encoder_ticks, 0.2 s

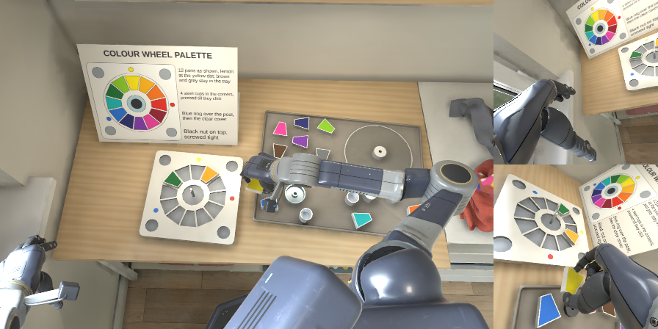R joints 57 71 -103 112 52 -52 26, 441 -115 831, -1 0 -100, 79 61 -1, 25, tips 15 19 124, 15 74 125, 6 45 63, -10 42 56, -22 42 50. L joints -91 -66 144 128 83 -113 20, 316 353 1052, 0 0 -100, -100 0 0, 96, tips 15 12 123, 21 -106 124, 4 -106 125, -13 -107 122, -28 -104 102. Torso joints 527. Base. Camera 70 39 1847, 39 -13 -91, -33 -95 0
2698,2859,874,3325,2645,1462,2349,25,15,19,124,15,74,125,6,45,63,-10,42,56,-22,42,50,1017,1293,3691,3500,2995,761,2270,96,15,12,123,21,-106,124,4,-106,125,-13,-107,122,-28,-104,102,527,0,0,2048

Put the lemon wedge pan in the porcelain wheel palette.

2523,2776,956,3269,2445,1270,2645,10,16,34,121,17,59,122,7,44,63,-11,43,56,-21,42,50,1017,1294,3691,3500,2994,762,2269,96,15,12,123,21,-106,124,4,-106,125,-13,-107,122,-28,-104,102,527,0,0,2048
